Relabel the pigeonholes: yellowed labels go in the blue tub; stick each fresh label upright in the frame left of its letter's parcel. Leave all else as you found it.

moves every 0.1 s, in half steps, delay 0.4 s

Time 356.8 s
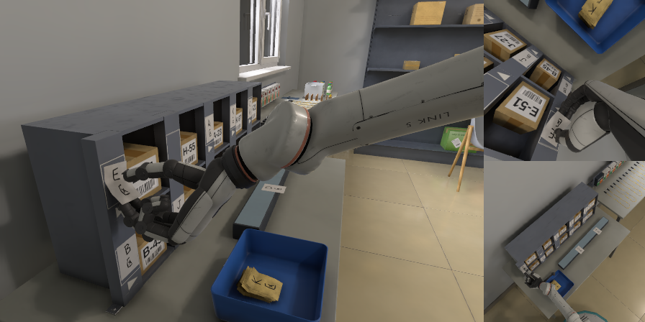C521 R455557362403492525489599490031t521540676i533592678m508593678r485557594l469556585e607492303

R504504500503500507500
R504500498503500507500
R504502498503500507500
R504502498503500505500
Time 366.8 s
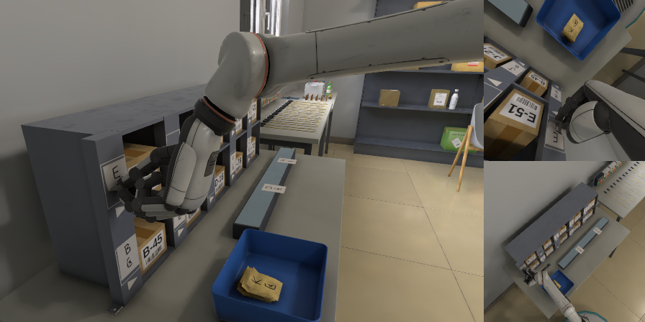C521 R453556363407531520524592470000t521555677i534573678m509574678r486558592l470556583e596495309

R496496500
R495500503
R495500503
R495498504
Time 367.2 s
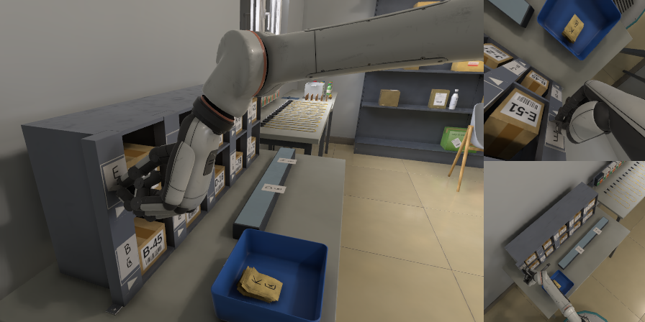C521 R453555364407532520525592472000t521555677i534573678m509573678r486558592l470556583e595495309

R503498501
hold
hold
R502498499
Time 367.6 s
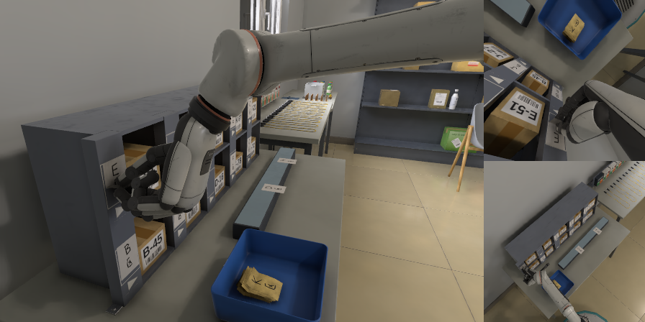C521 R452555364407532521525592472000t521556676i534573678m509574678r486558592l470556583e594495310

hold
hold
R498498501
R496498502
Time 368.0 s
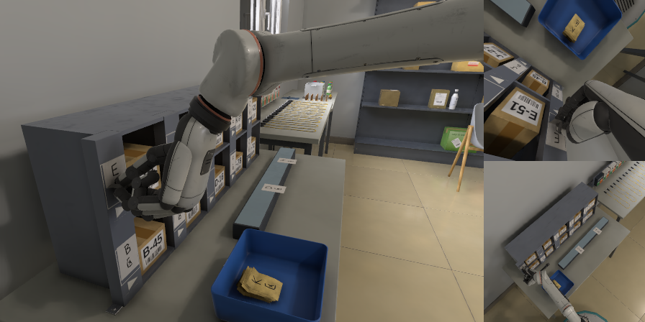C521 R452556364407531521525593472000t521555676i534573678m509574678r486558592l470556583e594495310

R495498503
R490498503
hold
hold
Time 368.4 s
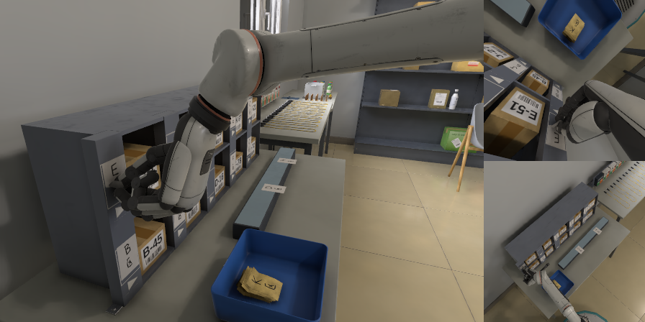C521 R452555364407532521525592472000t522556676i534573678m509574678r486558592l470556583e594495310

hold
R491500504
R488502503
Rt500499500i500499500m500499500
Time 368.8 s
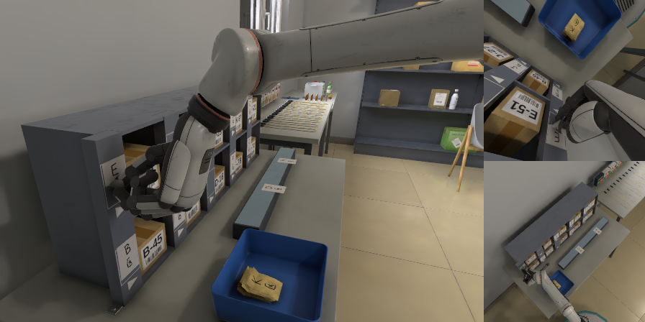C521 R452555364407531521525593471000t522557676i534574678m509574678r486558592l470556583e594495310

R487504504i500501500m500501500
R487506504t500498500
R488508503t500496501i500502500m500502500
R490512503t500495501i500503500m500503500
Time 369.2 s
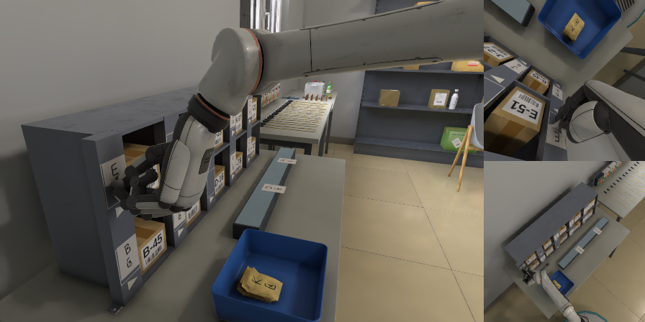C521 R451555364407531521525593472000t522558676i535574678m509574678r486558592l470556583e594495310

R489514501t499490502i500508500m500508500
R491516500499500498500t499481502i500516501m500513500r500500501l500500501
R493518499t499473502i501519500m500514500r500500502l500500502
R496518497t500470503i500521499
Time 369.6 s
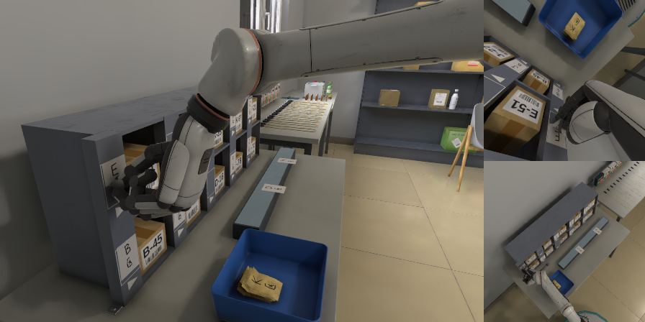C521 R451555364407531521524593472000t522558675i534576678m509577678r486558592l470556583e594495310

R494510501t500473502i499507499
R495504503t499475503i499499500
R495500503t499477504i500494501
R495498503t499478504
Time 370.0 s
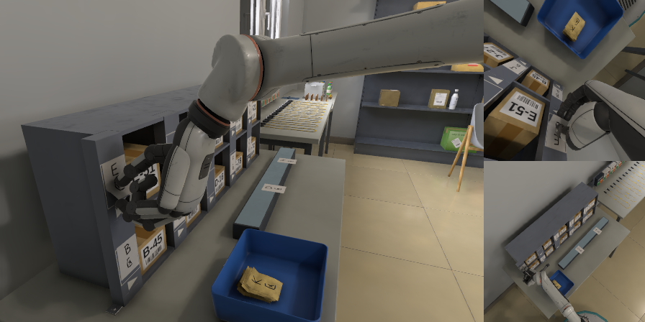C521 R452558363407531522524593472027t522546674i535595678m509592678r486557593l470556584e594495310

R495498503i500498500
hold
R492496506t499481503
hold
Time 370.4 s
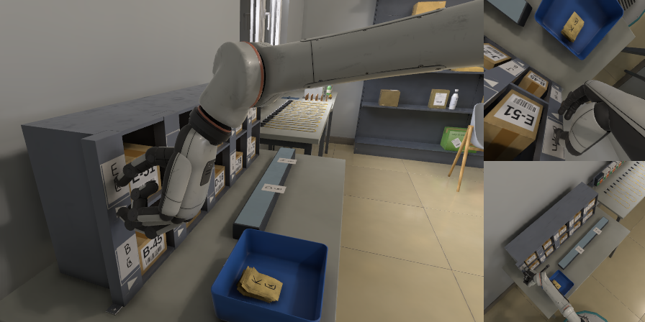C521 R452559362407531521525593471033t522538675i534593678m509593678r486557593l470556584e595495309

Rt499482503
Rt499483503
hold
R494492505t499484503
R509490505
R513488505
R495494504t500490501
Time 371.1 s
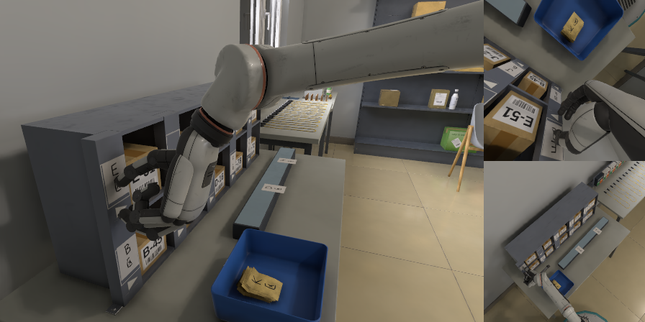C521 R453560362407531522524593471034t522537676i534593678m509593678r486557593l470556584e595495309

R487510506t500497500
R503534516t500499500
R515548526t501503500
R500530522t502510499
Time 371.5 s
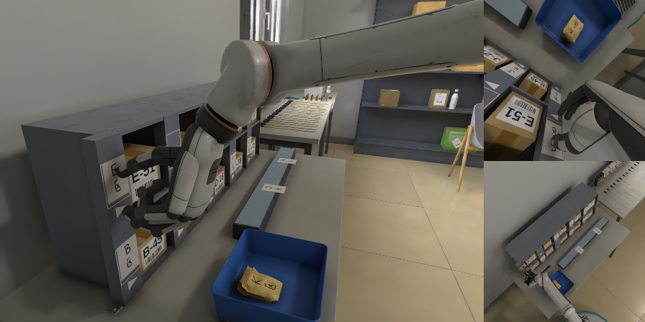C521 R454558363407531522524593472045t520526679i534593678m509593678r486558593l470556584e596495309

R487502504t502511499
R491498476t502511498
R495506462t500509499
R487502482
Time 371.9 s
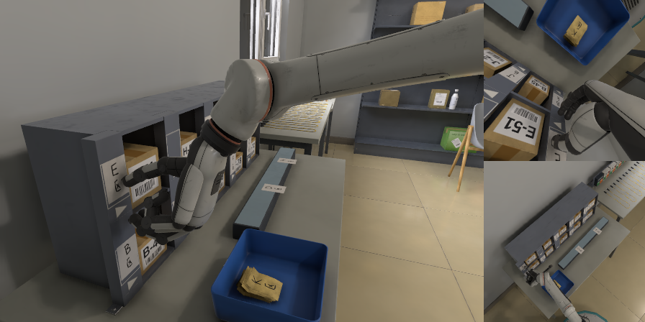C521 R455565367407530521524593472043t520529678i534593678m509593678r486558593l470556584e596495310

R484496499t500502500
R496498482
R503498465t499498500
R493498481
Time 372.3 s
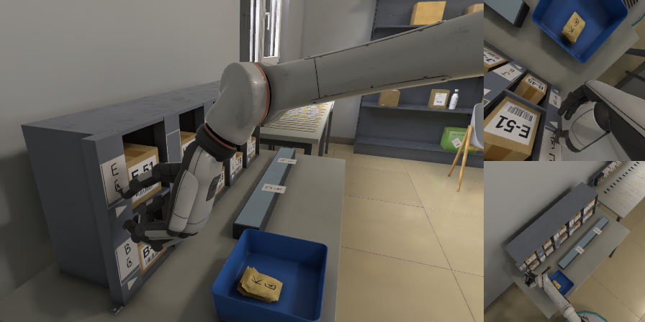C521 R453565362407531522524593472031t522540677i534593678m509593678r486558593l470556584e595495309

R488490503
R504468503
R516452497t501498501
R503470501
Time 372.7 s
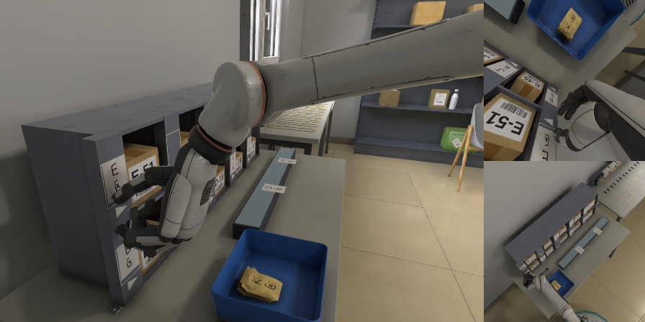C521 R452565358407531522525593472031t521540676i534593678m509593678r486558593l470556584e595495308

R489496510
R508504516
R533500522
R533500535
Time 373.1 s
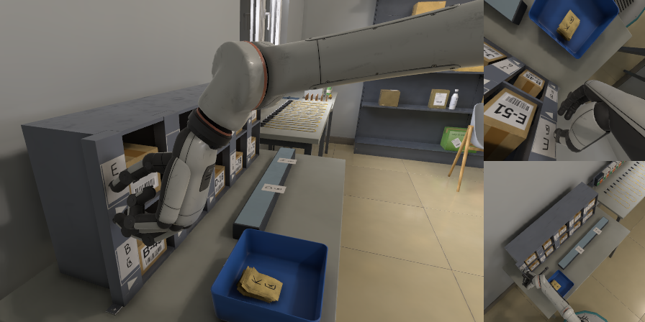C521 R452558358407531521525593472032t521540677i534593678m509593678r486558593l470556584e596495308

R517498541
R492498528
R483492510
R502468495
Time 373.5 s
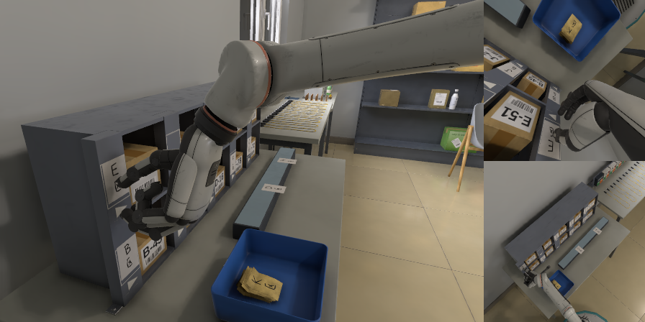C521 R456559363407531521525593472032t521540677i534593678m509593678r486558593l470556584e598494308

R514452491t499498500
R500468500
R487496500
R494506478
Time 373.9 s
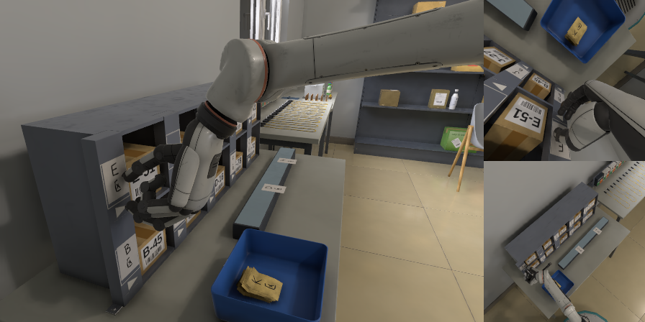C521 R455556366407531521525593472031t522541677i534593678m509593678r486558593l470556584e596495310

R505500464
R493498481
R485498496
R496502482
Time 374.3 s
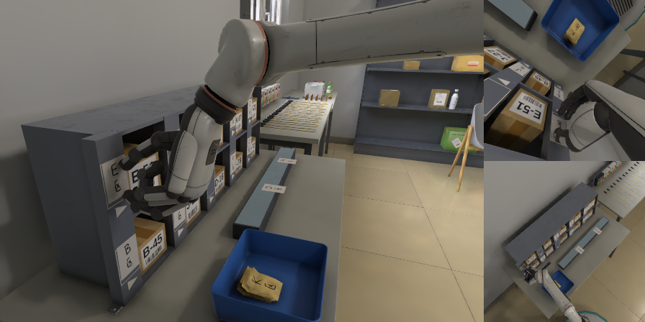C521 R454553364407532521525593472031t521540676i534593678m509593678r486558593l470556584e596495309

R503496465
R493496481
R488498503
R508496503
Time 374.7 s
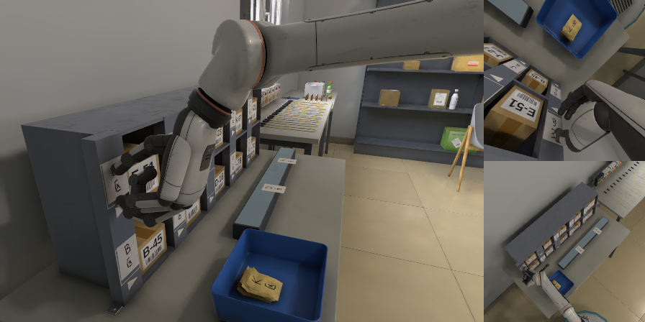C521 R453553360408531521525593472031t521540676i534593678m509593678r486558593l470556584e596495308

R531488492t500503500i500496500m500495499
R542482491t500504500i500495500m500494500
R547486500t500504500i500495500
R552504521501500497500t500503500i500495500m500496500
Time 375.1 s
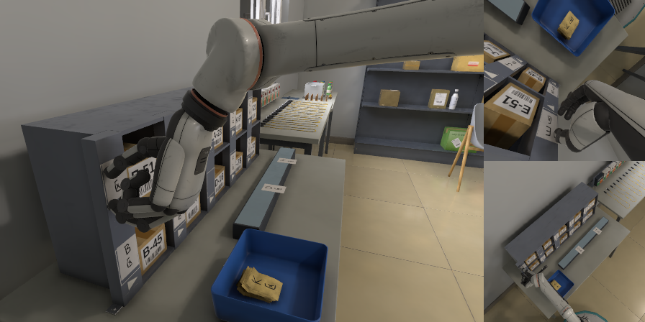C521 R452553358408531521525593472031t521540676i534593678m509593678r486558593l470556584e597494308

R560524542502500495500t500503500i500497500
R567534556504500494500t501500500i500499500m500499500
R571540565505500493500t501500500i500499500m500499500r500500499l500500499
R575542568505502491500t500502500r500499500l500499500
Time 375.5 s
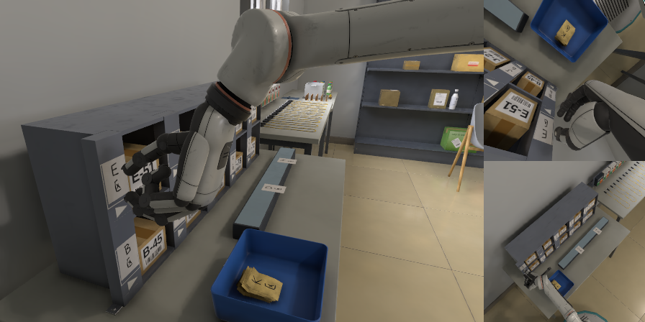C521 R462551359408532521525593472021t521545676i534587678m509587678r486558593l470556584e604493305

R576546570505502491500t500501500
R574544566505502493500r500500499l501500499
R575544568505502491500t500501500i500501500r500500501l501500500
R574542566505502491500r500500501
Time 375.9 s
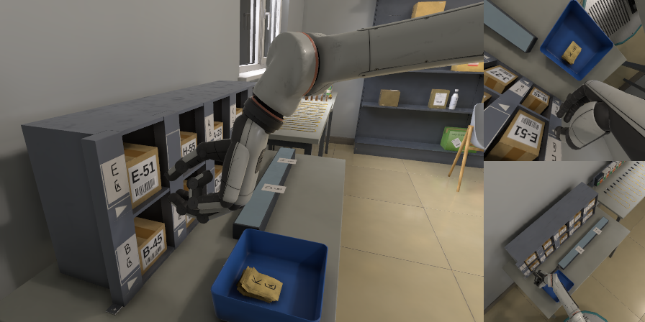C521 R477560373409535522530592475018t522546676i534585678m509585678r486557593l469556584e609492304

R574546566505502491500l500500501
R574546566505502491500
R572544567505502491500
R572544567505502491500
